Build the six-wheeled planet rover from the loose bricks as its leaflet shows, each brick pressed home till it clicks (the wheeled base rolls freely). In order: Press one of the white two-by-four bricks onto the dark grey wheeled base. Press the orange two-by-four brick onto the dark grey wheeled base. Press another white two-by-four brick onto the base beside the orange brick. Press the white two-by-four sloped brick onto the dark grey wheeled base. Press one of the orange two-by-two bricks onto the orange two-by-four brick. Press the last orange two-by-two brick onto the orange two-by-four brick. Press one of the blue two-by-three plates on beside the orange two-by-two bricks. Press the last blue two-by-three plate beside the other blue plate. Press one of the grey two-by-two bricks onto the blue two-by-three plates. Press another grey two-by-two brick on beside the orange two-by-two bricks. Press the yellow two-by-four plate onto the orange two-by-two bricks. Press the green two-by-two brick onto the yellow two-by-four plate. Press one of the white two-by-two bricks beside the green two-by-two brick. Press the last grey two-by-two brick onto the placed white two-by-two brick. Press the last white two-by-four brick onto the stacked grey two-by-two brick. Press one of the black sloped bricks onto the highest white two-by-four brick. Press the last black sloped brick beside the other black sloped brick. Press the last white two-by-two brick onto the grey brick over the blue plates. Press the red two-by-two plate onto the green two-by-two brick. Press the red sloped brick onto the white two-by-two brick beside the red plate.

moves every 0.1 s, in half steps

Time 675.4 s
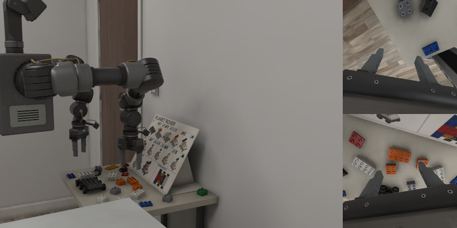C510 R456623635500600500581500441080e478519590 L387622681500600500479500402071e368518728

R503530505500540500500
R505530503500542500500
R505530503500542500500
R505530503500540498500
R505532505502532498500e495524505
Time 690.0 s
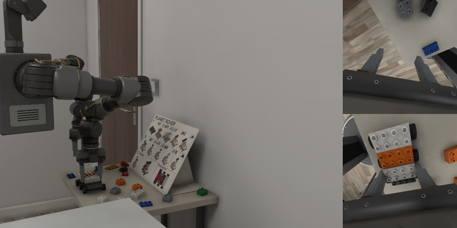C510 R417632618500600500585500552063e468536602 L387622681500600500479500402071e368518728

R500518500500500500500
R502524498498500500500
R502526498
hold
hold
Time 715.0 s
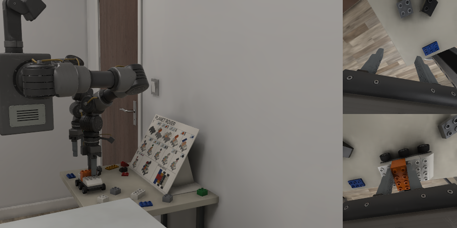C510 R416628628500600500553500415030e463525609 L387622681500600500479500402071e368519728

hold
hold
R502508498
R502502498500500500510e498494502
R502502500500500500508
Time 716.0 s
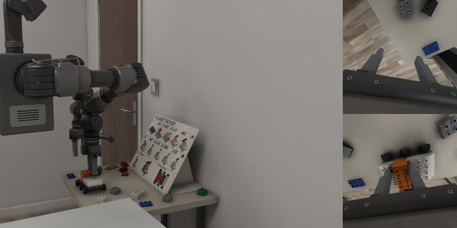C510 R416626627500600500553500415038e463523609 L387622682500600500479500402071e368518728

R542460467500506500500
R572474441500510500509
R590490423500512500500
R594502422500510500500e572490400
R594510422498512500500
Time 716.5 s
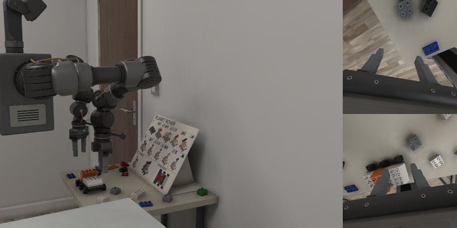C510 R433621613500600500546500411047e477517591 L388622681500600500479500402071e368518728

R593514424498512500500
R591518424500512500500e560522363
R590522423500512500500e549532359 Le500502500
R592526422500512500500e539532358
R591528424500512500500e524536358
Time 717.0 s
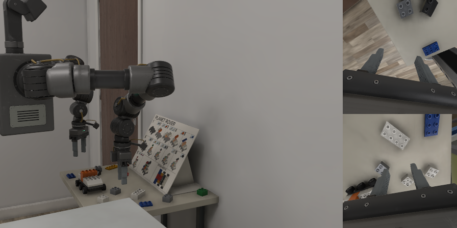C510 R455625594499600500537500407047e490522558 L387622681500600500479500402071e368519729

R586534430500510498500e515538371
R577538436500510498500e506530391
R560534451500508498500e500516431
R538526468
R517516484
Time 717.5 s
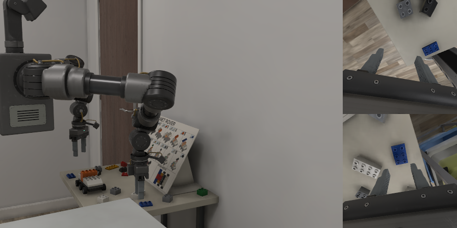C510 R472633580500600500530500405047e492528535 L388622681500600500479500402071e368518729

hold
R500500500
hold
hold
R500518502
R498536502
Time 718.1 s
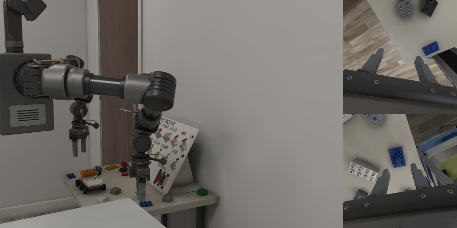C510 R473635579500600500530500405047e491529534 L387622681500600500479500402071e368519729

R498542500
R500530500
R500516500
hold
hold
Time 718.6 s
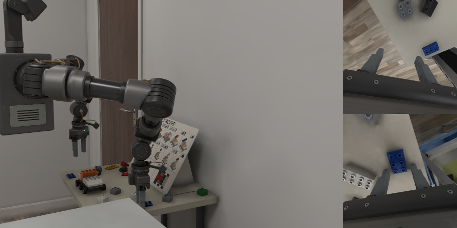C510 R473642579500600500530500405047e491534535 L387622681500600500479500402071e368519729

R500500500500502500472
hold
hold
hold
hold
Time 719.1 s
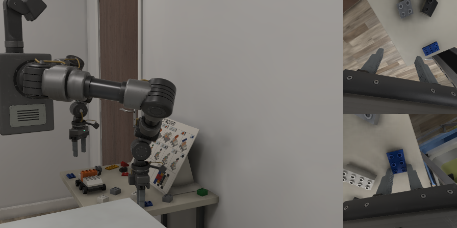C510 R473642579500600500529500404031e491534535 L387622682500600500479500402071e368519729

hold
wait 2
R486478509500498500500
R469458520500496500500
R442444538500492500500
R422446548500490500500e500470582
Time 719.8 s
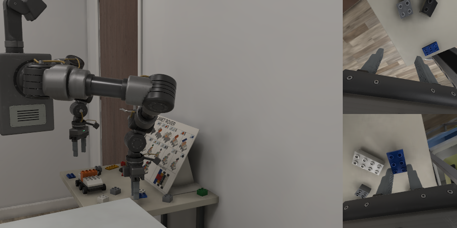C510 R465634584500600500532500405031e492531539 L387622681500600500479500402071e368519729

R408452557500490500500
R406458560500490500500
R402464561498490502500
R400468561498490502500
R400474561500490500500
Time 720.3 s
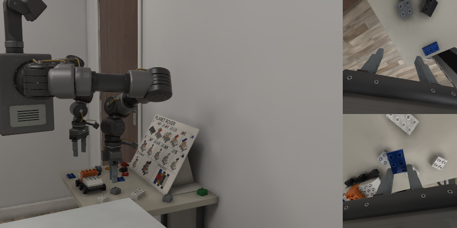C510 R444625598500600500540500408031e488526569 L387622682500600500479500402071e368519728

R400476561500490500500
R399478563500490500500e433484632
R400482561500490500500
R399486563500490500500
R399490563500490502500
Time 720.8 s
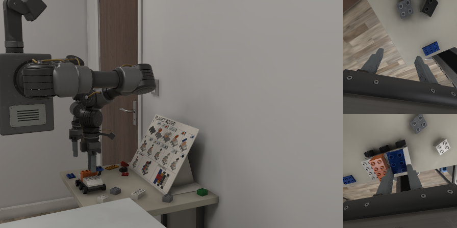C510 R416620616500600500548500412031e471524600 L387622682500600500479500402071e368519728

R402498561500492502500
R409504555500492500500
R431512543500494500500
R455514528
R480512512
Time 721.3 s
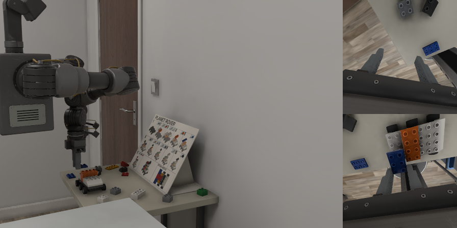C510 R399622627500600499553499415031e453527617 L387622682500600500479500402071e368519729

hold
hold
R500500500
hold
R500502498
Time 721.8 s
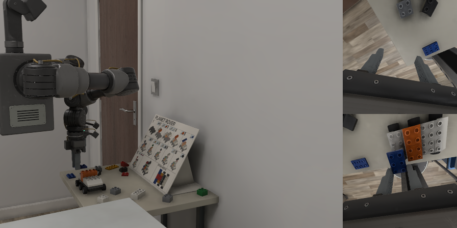C510 R399622627500600500552500415031e453528618 L387622682500600500479500402071e368519729

R501508494
R503512493
R503516495
R504516497
R502516498
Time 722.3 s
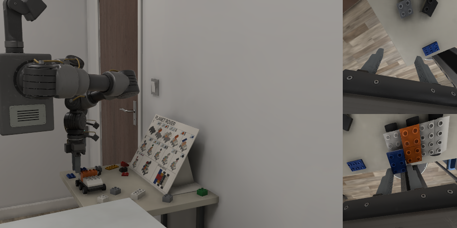C510 R399625626500600500553500415031e453531617 L387622682500600500479500402071e368519729

R502516498
R500514498
R500512500
R500508500
R500506500
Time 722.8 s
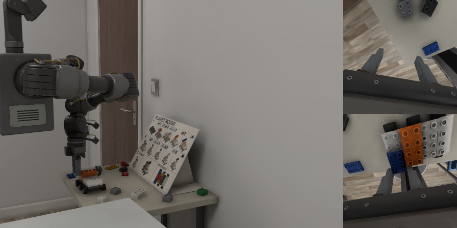C510 R399628626500600500552500415031e453533617 L387622682500600500479500402071e368519729

hold
R500504500500500500500
hold
hold
R500502498
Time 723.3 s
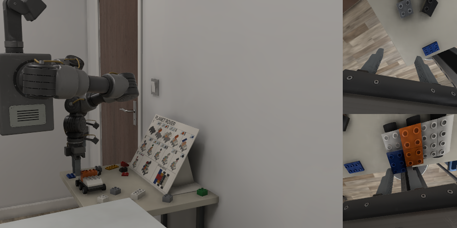C510 R399628626501600500553500415031e453533617 L387622682500600500479500402071e368519729

R500500498500500500510
R500500500500500500508
R500500500
hold
R500496498
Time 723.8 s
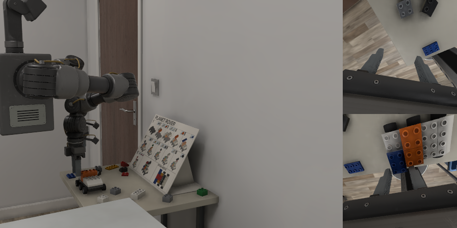C510 R399628626501600500553500415039e453533617 L387622682500600500479500402071e368519729

R500482498e502480502
R502468502e504468501
R512466508e511466496
R521476512500500500469e518472490
R528490517
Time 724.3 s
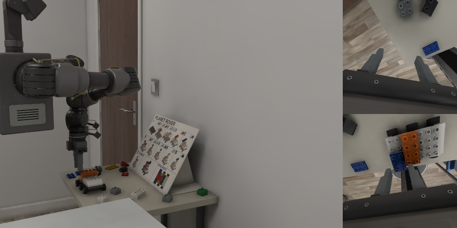C510 R402622627500600501552500415029e454527616 L387622682500600500479500402071e368519729

R528498517
R520500510
R509500504
hold
hold
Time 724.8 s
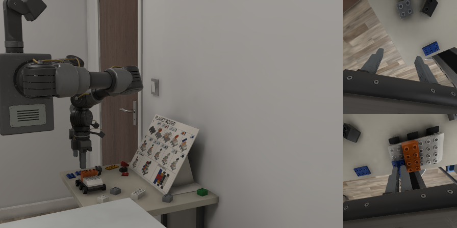C510 R405622629500600500552500415005e457526614 L387622682500600500479500402071e368519729

hold
hold
R500512500
R500522500
R498524500
R498518500
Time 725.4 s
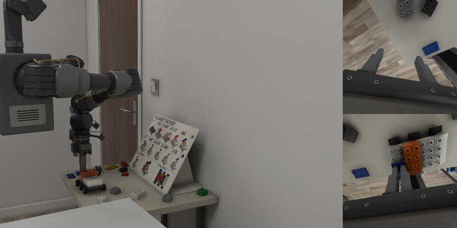C510 R405626629500600500553500415005e457529614 L387622682500600500479500402071e368519729

R500514500
R500516498
hold
R500512498498500500500
hold
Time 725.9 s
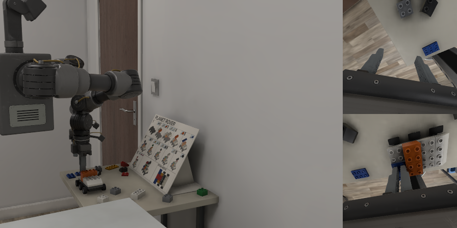C510 R405626629500600500553500415005e457530614 L387622681500600500479500402071e368519729

hold
hold
hold
R502506498
R502498498 L500500498500502500477
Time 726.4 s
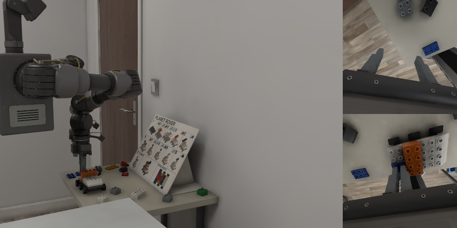C510 R405626629500600500553500415005e457530614 L387622681500600500479500402071e368519729

R509482494 L497504484500516500500
R520468490 L492510471500530500500
R554466475 L490514461500538500500e535518481
R586476460 L490516459500540500500e538518478
R607486452 L490518459500540500500
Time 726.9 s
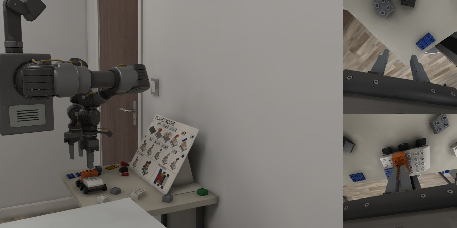C510 R414621625501600500553500415005e465524607 L385624675500600500456500410048e374522725

R610492449 L490520461500542500500
R610494449e580480392 L490520461500542500500
R608498450e570484390 L489522464500542500500
R608500450500500500500e559486388 L489522464500540500500
R608502450e552490385 L489524464500540500500
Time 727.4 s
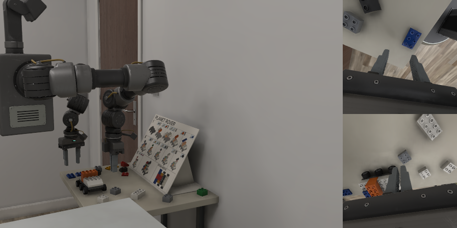C510 R444620611500600500553500415005e483520580 L382630665500600500425500434048e382529718

R605504452e543492389 L491524467500536500500
R597506456e530494404 L493522475500530500500e511540482
R576514464e520502429 L495518485500518500500e503534493
R553512477 Le500516498
R526508489
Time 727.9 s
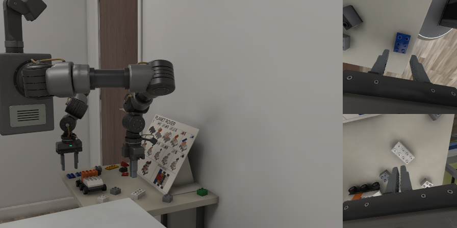C510 R464622601500600500553500415005e490520558 L381634660500600500414500448048e385537714

hold
hold
hold
L498518500
L498536500
L498542500
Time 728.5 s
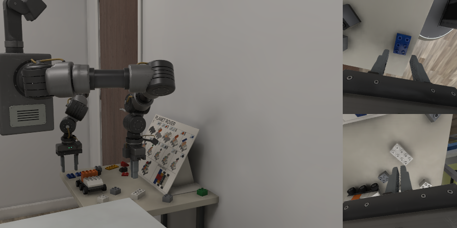C510 R464622601500600500553500415005e490520557 L381638660500600500415500448048e385540714

L500530502
L500516500
L500506500
hold
L500500500500500500472
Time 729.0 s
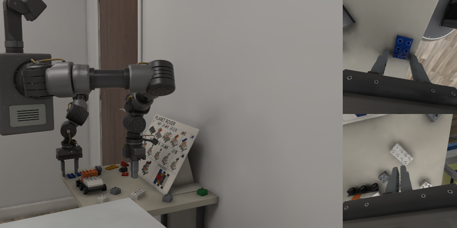C510 R464622601500600500553500415005e490520557 L381642660500600500414500448048e383544715

hold
hold
hold
hold
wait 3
L504484497500510500500
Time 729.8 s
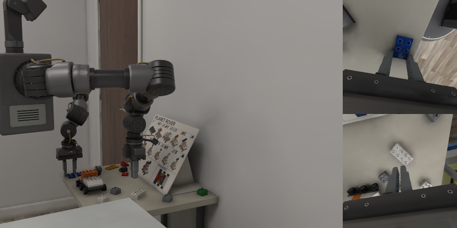C510 R464622601500600500553500415005e490520557 L381642660500600500414500448031e383544715

L507470494500522500500
L514462491500532500500
L520464488500538500500e525462485
L525468485500540500500e529462482
L527472484500540500500e528466476
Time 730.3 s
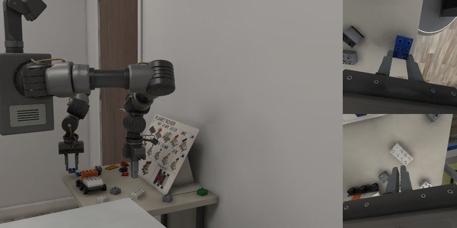C510 R464622601500600500553500415005e490520557 L385634658500600500404500472031e388535712

L529474482500540500500
L531476481500540500500
L533478481500540500500
L533480481500538500500
L533480481500538500500
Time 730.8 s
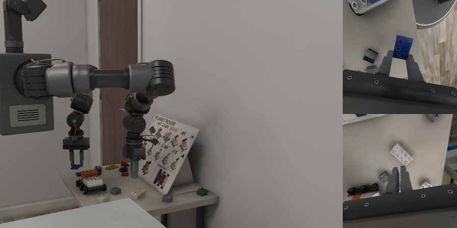C510 R464622601500600500553500415005e490520557 L393628653500600500400500507031e394529706

L533482479500540500500
L534484479500540500500
L536484478500540500500
L535486481500540500500
L534488479500540500500
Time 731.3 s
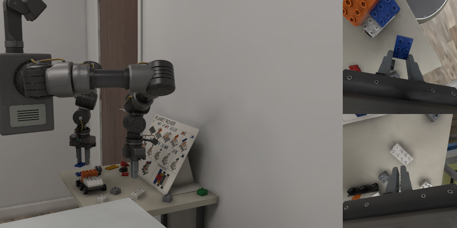C510 R464622601500600500553500415005e490520557 L401624648500600500408500540031e399525701

L534488479500540500500
L536488478500540498500
L536490478500540498500e516482476
L536492478500540500500e518482470
L536494478500538500500
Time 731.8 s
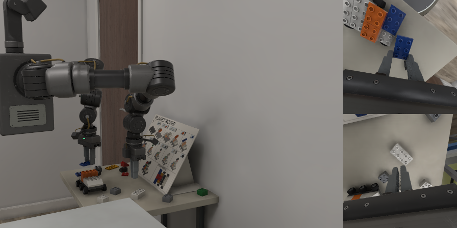C510 R464622601500600500553500415005e490520557 L410621643500600500428500569031e403521694

L536496478500538500500
L535502481500532500500
L529506484500524500500
L520506488500514498500
hold
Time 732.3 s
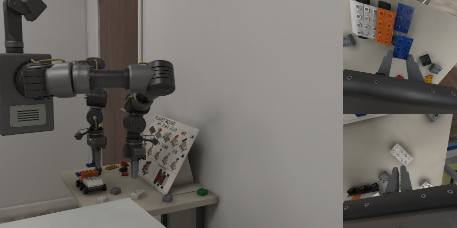C510 R464622601500600500553500415005e490520557 L418622638500600500447500585031e406520688

hold
hold
hold
L501506496
L504512491500498502500
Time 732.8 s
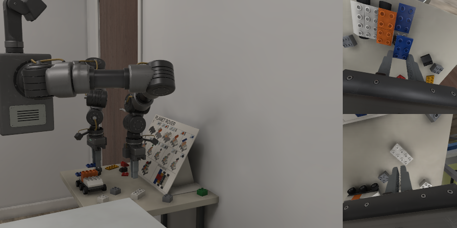C510 R464622601500600500553500415005e490520557 L418622638501600500447500585031e406521688

L504516491
L501514494
L499516496
L497516496
L500514498
